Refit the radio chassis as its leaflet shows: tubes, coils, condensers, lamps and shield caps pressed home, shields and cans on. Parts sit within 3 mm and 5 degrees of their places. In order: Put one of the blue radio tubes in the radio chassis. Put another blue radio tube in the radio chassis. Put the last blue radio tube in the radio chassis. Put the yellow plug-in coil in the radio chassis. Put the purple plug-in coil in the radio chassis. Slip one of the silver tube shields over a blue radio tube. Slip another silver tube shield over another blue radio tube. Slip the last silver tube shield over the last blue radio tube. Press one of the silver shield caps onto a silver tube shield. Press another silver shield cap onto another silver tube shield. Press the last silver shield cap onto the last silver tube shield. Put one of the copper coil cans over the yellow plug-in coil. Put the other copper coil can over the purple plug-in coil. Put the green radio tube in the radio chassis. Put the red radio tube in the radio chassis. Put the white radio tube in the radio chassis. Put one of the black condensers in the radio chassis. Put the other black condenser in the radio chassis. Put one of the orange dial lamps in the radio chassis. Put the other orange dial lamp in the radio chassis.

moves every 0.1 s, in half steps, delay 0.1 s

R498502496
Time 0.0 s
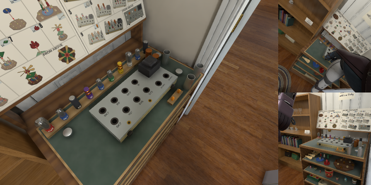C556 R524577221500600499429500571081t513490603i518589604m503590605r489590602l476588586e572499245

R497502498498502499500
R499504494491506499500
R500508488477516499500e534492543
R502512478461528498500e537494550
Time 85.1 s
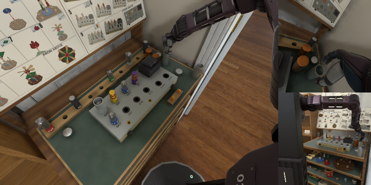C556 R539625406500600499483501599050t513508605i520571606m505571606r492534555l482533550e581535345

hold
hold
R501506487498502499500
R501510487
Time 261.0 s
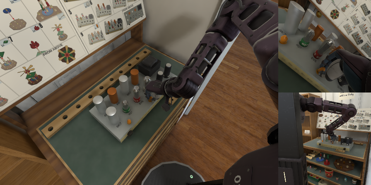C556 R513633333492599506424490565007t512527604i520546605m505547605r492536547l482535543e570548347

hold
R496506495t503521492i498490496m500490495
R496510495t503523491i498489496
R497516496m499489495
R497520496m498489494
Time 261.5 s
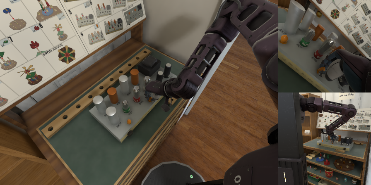C556 R512635333492599506424490565006t512528604i521546605m506548605r492536547l482535543e570549347

R497520496i497490495
R496520498m500489494
R496520498t504521491
hold
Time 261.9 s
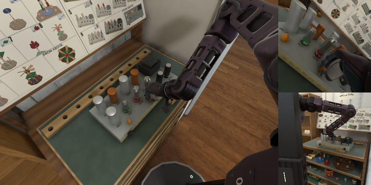C556 R513635333492599507424489565005t511529604i520546605m504548605r492536547l482535543e569550347

hold
hold
R496504498
R496492498
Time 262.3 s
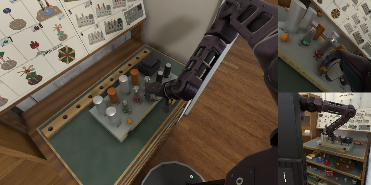C556 R513635333492599507424490565006t512529603i520547605m504548605r492536547l482535543e569550347

R495492497
R495494497502500501500
hold
hold
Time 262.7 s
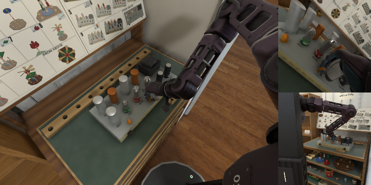C556 R513635333492600507424490564006t512529603i520547605m505548605r492536547l482535543e570549347

hold
R495498497e512478500
Re506474501
Re502472501
Re501472498
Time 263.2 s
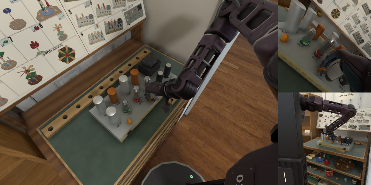C556 R512635333492599507424490564006t512529604i520546605m505548605r492536547l482535543e568548347

Re501470498
Re498468499
R497496496e498470499
Re503472499
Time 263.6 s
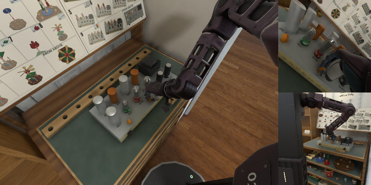C556 R512635333492599507424490564006t512529604i520546605m505548605r492536547l482535543e565545346

hold
hold
hold
hold
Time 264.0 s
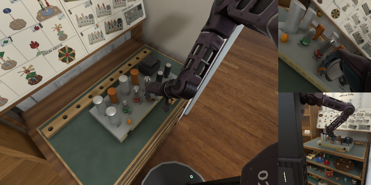C556 R513635333492599507424490564006t512529604i520546605m505548605r492536547l482535543e564545346

Rt502521492i498490496
Rt501510497i499495499m500495498
Rt500499500i500501500m500501500
Rt500498500i500503500m500502500
Rt500497500i500504500m500504500
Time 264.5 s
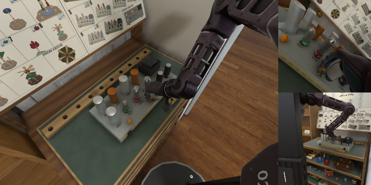C556 R512634333492599507424489564010t512526604i521548605m505549605r492536547l482535543e564544346

R497502496t500491500i500513500m500512500r500500501l500500501
Rt501490500i499512500r500499503l500499502
Rt501495500i499508500r500497504l501498505
Rm501502500r500499505
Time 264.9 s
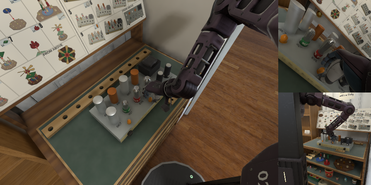C556 R512634333492599507424490564031t512517604i520560605m505560605r492534550l482534545e564544346

Rl500500503
Rr500500502l500500501
Rr500500502l500500501
Rl500500501
R498492495r500500502l500500501
R499478493l500500501
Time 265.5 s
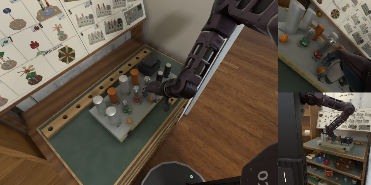C556 R512634333492599507424490564030t513518604i520560605m506561605r492534554l482533549e564544346

R500456491
R501438489l500500501
R502424488
R499414486
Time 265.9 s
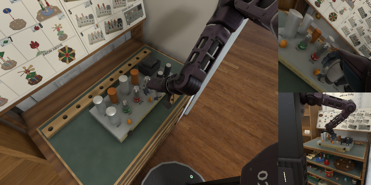C556 R513624332492599507424490564030t513518604i520560605m506561605r492534555l482533550e570537347

R498414483
R498424483
R505450482
R514476487
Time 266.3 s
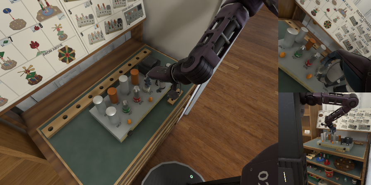C556 R514607330492599507424489564030t513518604i520560605m506561605r492534556l482533550e576528346

R515496490
hold
R497502489497498501500
hold
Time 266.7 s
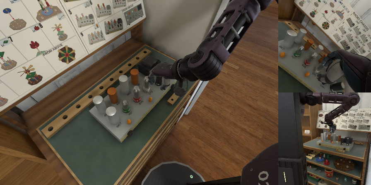C556 R517606330492599507424489565030t513518604i520560605m506561605r492534556l482533550e578527346

hold
hold
hold
hold
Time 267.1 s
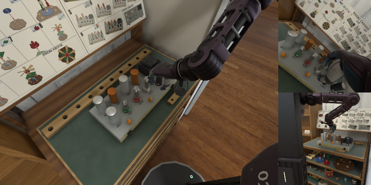C556 R517606330492599506424490564030t513518604i520560605m506561605r492534556l482533550e578526346

hold
hold
hold
hold
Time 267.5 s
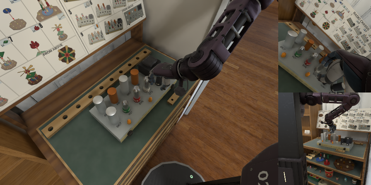C556 R517606330492599506424490564030t513518604i520560605m506561605r492534556l482533550e578526346

hold
hold
hold
hold
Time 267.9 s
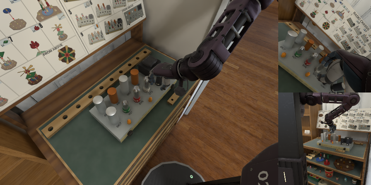C556 R517606330492599506424490564030t513518604i520560605m506561605r492534556l482533550e578526346

done
